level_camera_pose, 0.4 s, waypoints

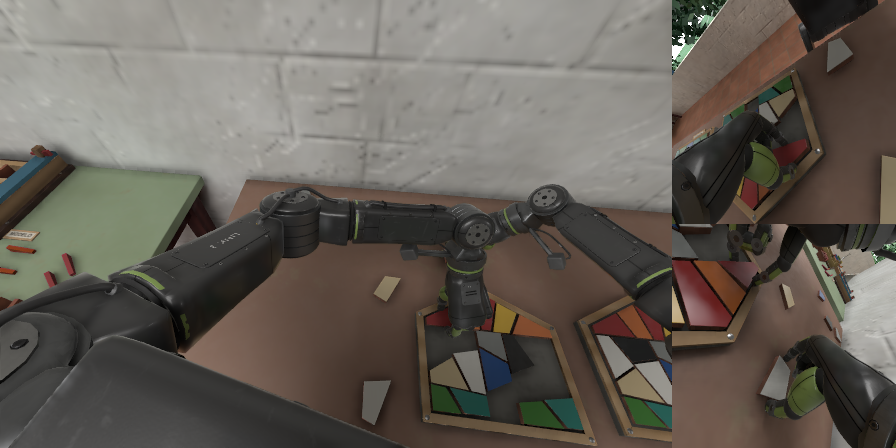R 303 587 368, -4 97 24, -99 0 -15, 45, tips 15 5 124, 15 88 125, 6 43 74, -10 40 66, -21 39 60. L 226 574 199, 3 99 11, -14 -11 98, 17, tips 14 -25 124, 15 -69 125, 6 -45 63, -10 -43 56, -22 -42 51. Base. Camera 605, 0 79 61, 100 0 0
R576647342496597524401500485045t500500500i500500500m500500500r500500500l500500500 L556644300503599511486489598017t500500500i500500500m500500500r500500500l500500500 B500500500

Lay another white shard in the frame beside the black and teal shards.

R576647342496597524401500485041t500506500i500495500r500500499l500500499 L557644300503599511486489598002t501490498i501511497
